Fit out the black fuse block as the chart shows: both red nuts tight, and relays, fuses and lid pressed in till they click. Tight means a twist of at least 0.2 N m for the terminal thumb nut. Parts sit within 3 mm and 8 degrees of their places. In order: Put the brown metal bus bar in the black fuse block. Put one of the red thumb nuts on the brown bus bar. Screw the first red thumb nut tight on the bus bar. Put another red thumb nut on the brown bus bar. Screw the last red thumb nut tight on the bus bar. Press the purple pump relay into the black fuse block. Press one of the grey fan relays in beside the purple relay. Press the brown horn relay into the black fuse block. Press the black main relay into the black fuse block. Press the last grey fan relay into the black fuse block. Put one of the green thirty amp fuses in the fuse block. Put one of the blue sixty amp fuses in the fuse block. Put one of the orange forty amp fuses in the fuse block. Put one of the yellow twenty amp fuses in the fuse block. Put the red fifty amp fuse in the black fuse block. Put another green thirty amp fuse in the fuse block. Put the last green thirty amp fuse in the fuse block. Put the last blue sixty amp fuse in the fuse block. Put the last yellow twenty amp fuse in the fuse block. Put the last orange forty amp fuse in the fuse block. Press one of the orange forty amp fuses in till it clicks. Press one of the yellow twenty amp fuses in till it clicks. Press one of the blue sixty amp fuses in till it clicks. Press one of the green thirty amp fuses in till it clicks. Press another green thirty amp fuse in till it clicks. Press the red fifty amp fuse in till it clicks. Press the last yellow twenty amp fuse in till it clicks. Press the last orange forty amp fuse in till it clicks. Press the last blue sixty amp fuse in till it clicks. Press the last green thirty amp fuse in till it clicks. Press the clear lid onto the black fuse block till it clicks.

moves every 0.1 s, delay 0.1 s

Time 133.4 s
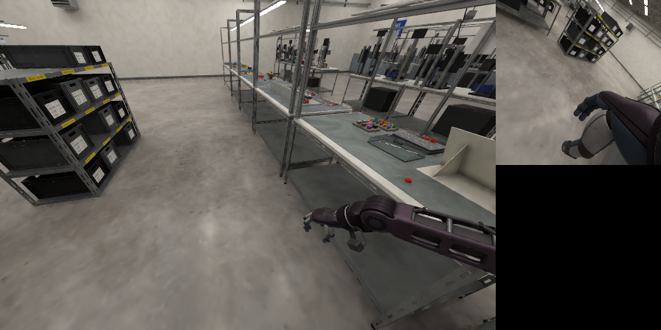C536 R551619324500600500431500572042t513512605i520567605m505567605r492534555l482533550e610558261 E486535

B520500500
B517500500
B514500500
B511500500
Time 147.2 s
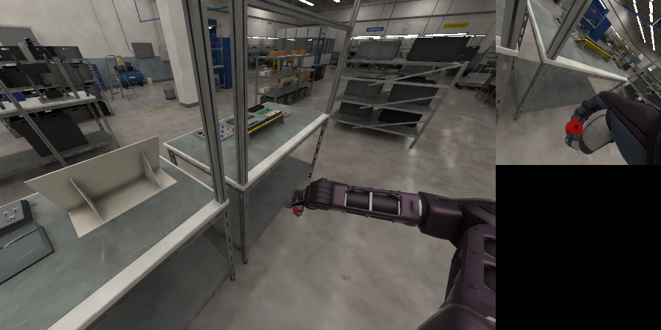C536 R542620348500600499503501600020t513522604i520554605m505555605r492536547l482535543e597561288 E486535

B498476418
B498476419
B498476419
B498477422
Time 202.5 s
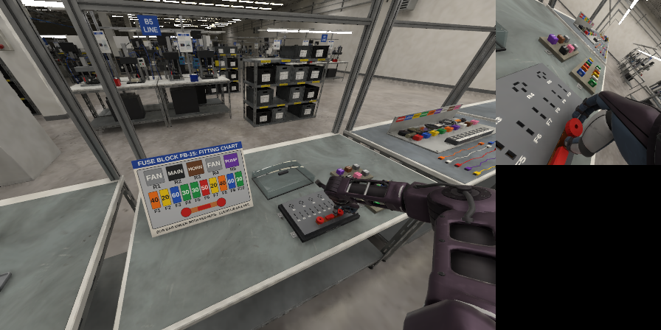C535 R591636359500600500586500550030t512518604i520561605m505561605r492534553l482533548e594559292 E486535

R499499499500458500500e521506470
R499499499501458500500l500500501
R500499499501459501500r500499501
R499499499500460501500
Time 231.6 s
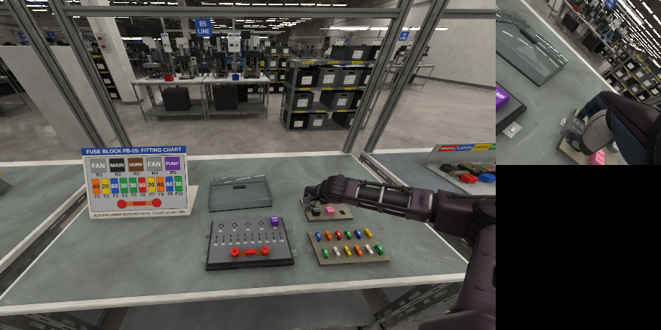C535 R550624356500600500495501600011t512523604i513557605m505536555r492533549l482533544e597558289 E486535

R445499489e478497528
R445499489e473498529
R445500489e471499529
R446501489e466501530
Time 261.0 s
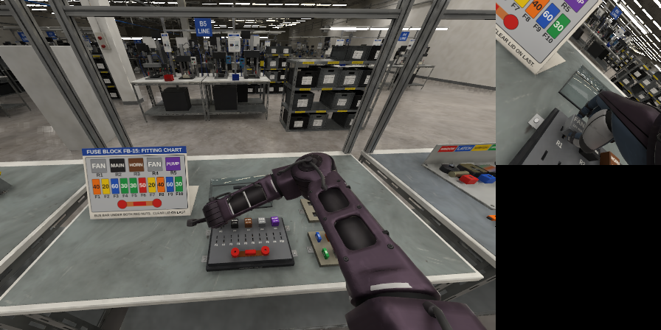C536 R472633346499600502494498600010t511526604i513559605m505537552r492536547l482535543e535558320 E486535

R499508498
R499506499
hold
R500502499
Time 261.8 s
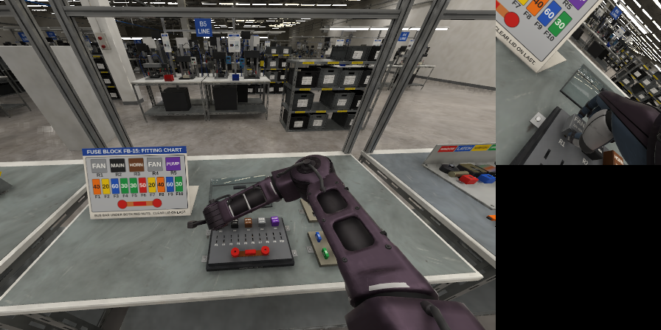C535 R472635346499600502494498600010t512526604i513560605m505537552r492536547l482535543e535560321 E486535

R499513499
R499517499e494507500
R500516499t506537479i508459479e496507499
hold
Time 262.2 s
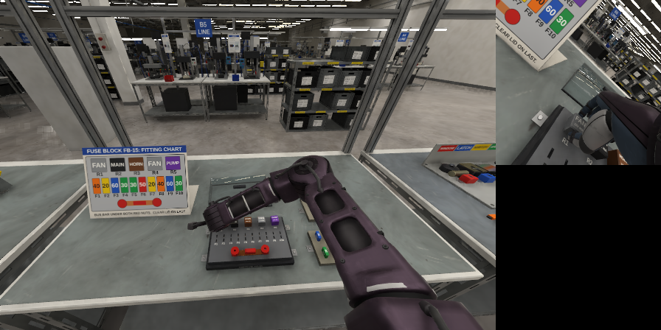C535 R472636347498600503494497600009t512527603i512561604m505537552r492536547l482535543e533560322 E486536

hold
hold
R500507501
R500502501
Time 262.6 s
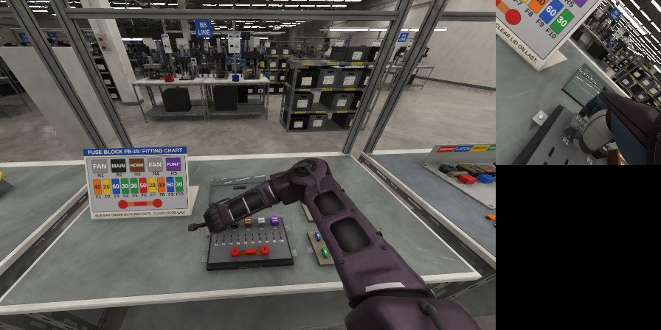C535 R472637346499600503494497600009t512527603i512561604m505537552r492536547l482535543e533561321 E486535

R500500501
R500498501
R500497500
hold
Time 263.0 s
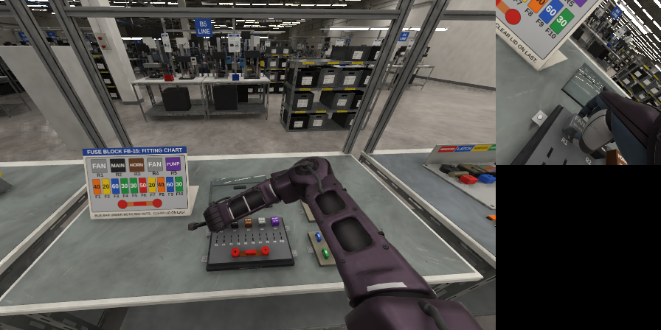C535 R472637345499600502494498600009t512527603i512561604m505537552r492536547l482535543e534560320 E486535

hold
R500499500t503520492i504477493
Rt500501500i500499500
R499498500t500498500i500503500
R500495499t500497500i499505500
R504486500t500489500i500508500m500499502r500500501l500500501
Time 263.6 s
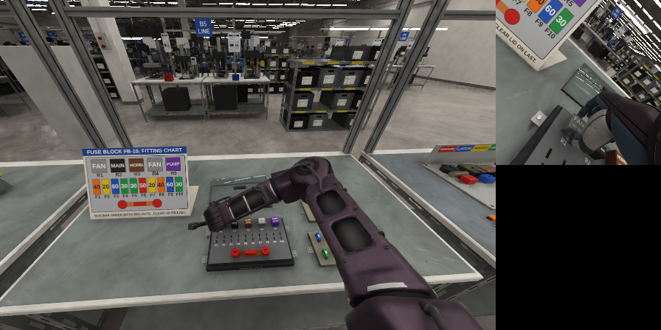C536 R472636346499600502494498600014t513523604i512562605m505537552r492536547l482535543e535560320 E486535

R511478501500499500500t500487500m500500505r500497503l501497503
R526480504500497500500t500490500i500502500m500500506r500498505l500499503e529481498
R540488506500496500500t500496500i500498500m500501506r500499503l500498505e540484496
R546494507499496500500m500500505r500500502
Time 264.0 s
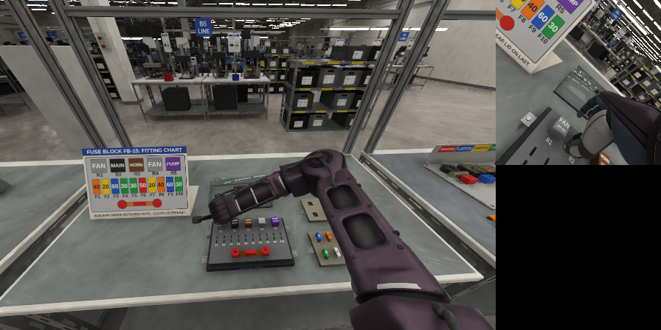C536 R480627347499600502491498600028t513512604i512568605m505537557r492534551l482534545e546551320 E486535

R548498508499496499500i500498501r500501503
R548501507499496499500m500499502
R547500508500496500500r500501503l501500501e548504482
R547500508500496500500m500500501r500500502l501500501e547506479
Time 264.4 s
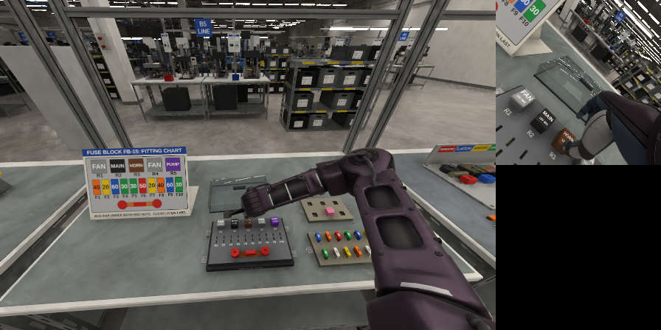C536 R501628351499600501485499599027t513512604i512566606m505537562r492535554l482533548e566553314 E486535

R547499508500496499500l501500501e543506477
R547498508500496499500l500500501e542505474
R545500507499496499500r500499501e534503476
R538500506499496500500
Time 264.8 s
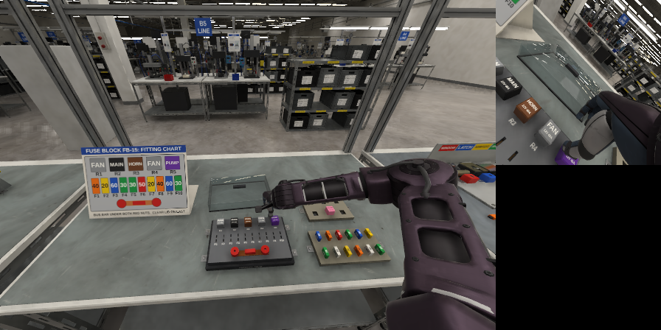C536 R522627355500600500479500598027t513512604i512566606m505537562r492534555l482533550e583553303 E486535

R528500505500497500500
R515500502
hold
hold
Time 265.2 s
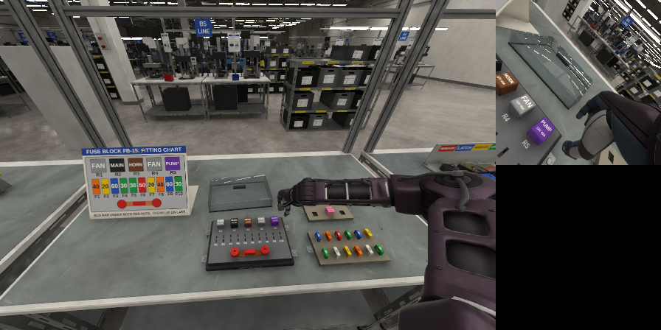C535 R532628357499600500475500597027t513512604i512566606m505537562r492534556l482533550e588554299 E486535

hold
hold
B499500499
B491499490
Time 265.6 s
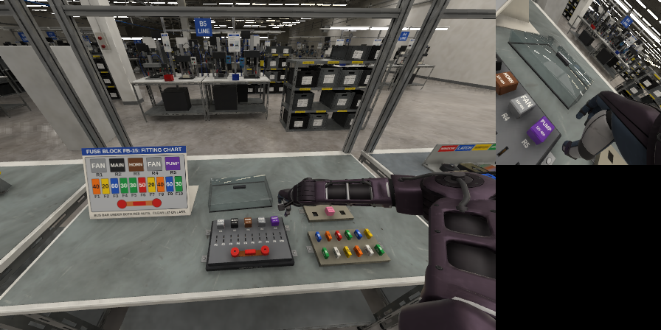C536 R532628357500600500476500597027t513512604i512566606m505537562r492534556l482533550e588554299 E486535

B476499474
B461499459
B453499450
B453498449
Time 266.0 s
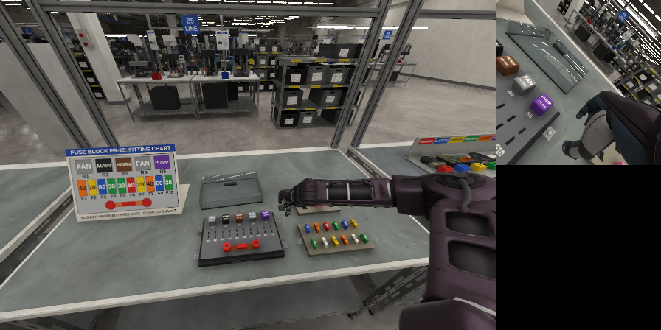C536 R532628355500600500476500597027t513512604i512566606m505537562r492534556l482533550e592554292 E486535

B460498457
B475499473
hold
hold
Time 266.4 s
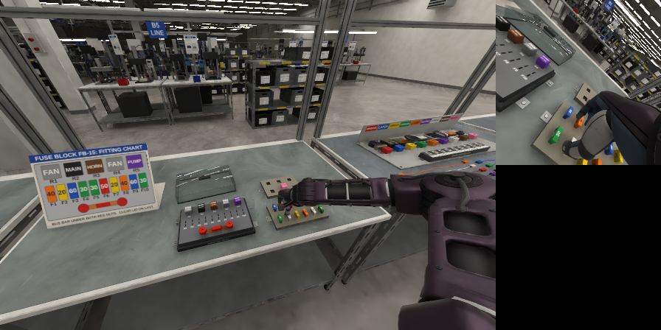C535 R531627358499600501476499597027t513512604i512566606m505537562r492534556l482533550e587554302 E486535

hold
hold
R502497496
hold
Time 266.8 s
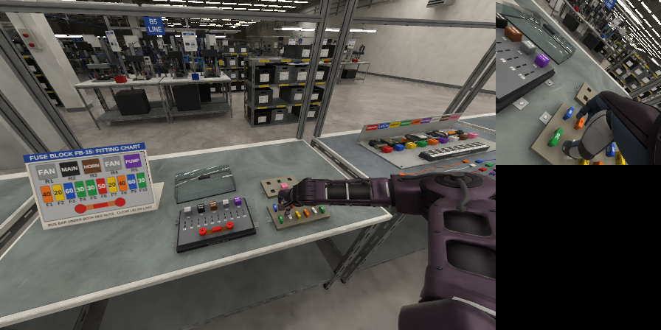C536 R532628356500600500476500597027t513512604i512566606m505537562r492534556l482533550e588554298 E486535

hold
hold
hold
hold
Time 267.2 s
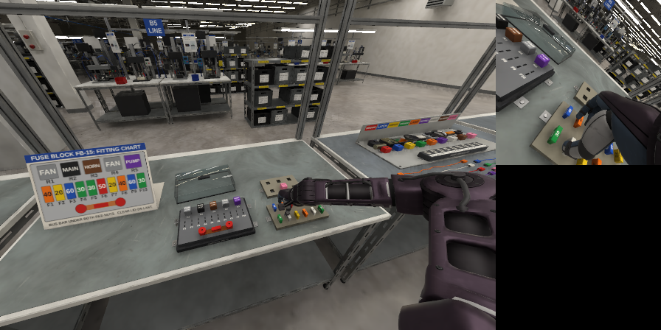C536 R532627357500600500476500597027t513512604i512566606m505537562r492534556l482533550e588554299 E486535

R498507498
R497515497
R497518497
R497515497500499500500
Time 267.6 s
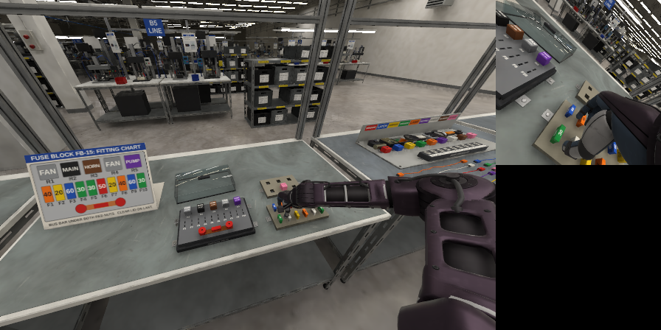C535 R531632356500600500476500597027t513512604i512566606m505537562r492534556l482533550e587557300 E486535

R497509498
hold
hold
hold
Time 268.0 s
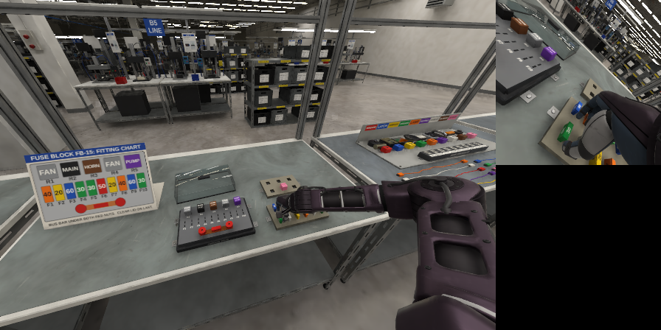C536 R531635356500600500475500597027t513512604i512566606m505537562r492534556l482533550e586558301 E486535

R499509498
R498517497
R498512497
hold
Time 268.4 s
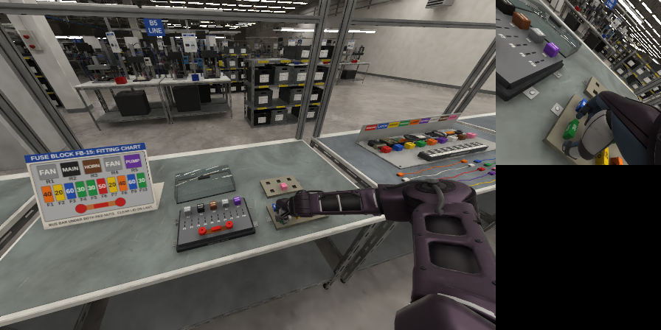C536 R530640355500600500475500597027t513512604i512566606m505537562r492534556l482533550e586561301 E486535

hold
hold
Rt500505501i500494500
hold
Ri500493500
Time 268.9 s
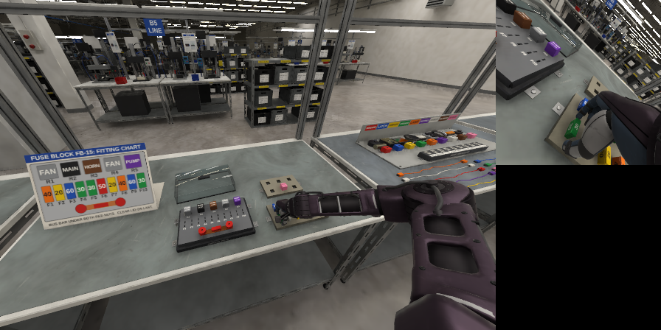C536 R530640355500600500475500597022t513515605i512562606m505537562r492534556l482533550e586561301 E486535

Rt500505500i500493500
Rt500505500i500493500
Rt500505500i500498500
R499500499t500501500i500496499
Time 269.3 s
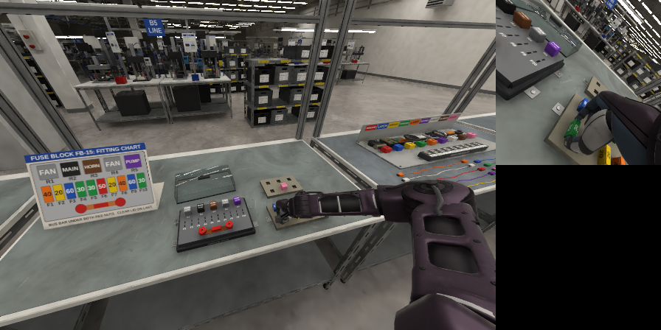C536 R530640355500600500475500597016t513519605i512558606m505537562r492534556l482533550e586561301 E486535

Rt501511497i502485496m500500499r500500499l500500499
Rt502522493i504474491m500500497r500500497l500500498
Rt503530488i506468486l501500498
R500494499m500500497l501501498
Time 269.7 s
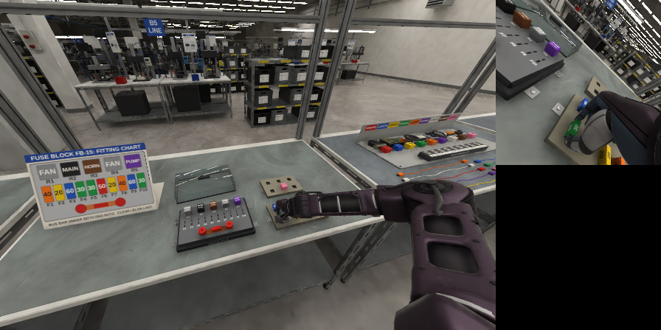C536 R530640355500600500475500597013t513521604i512556606m505537560r492534554l482533548e586561301 E486535

R500484499m500500497r500500498l501501498
R495472499r500500498e503485499
R488463501m500500497r500500498l500500498e498480501
R476467504e490483508
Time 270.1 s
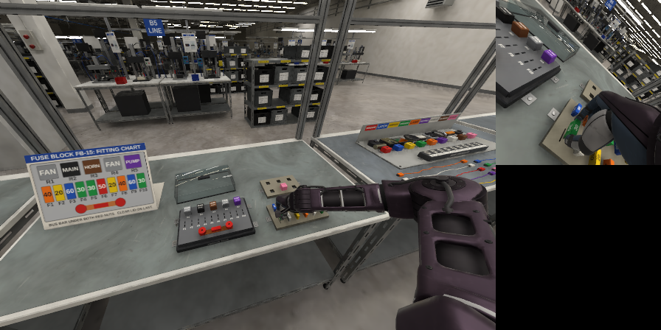C535 R528630356500600500475500597013t513521604i512556606m505537557r492534552l483534546e586555301 E486535

R461480508m500500498r500500498l500500498e475489519
R450490510m500500498r500500498
R447496511
R448501510m500500498r499501498l500501499
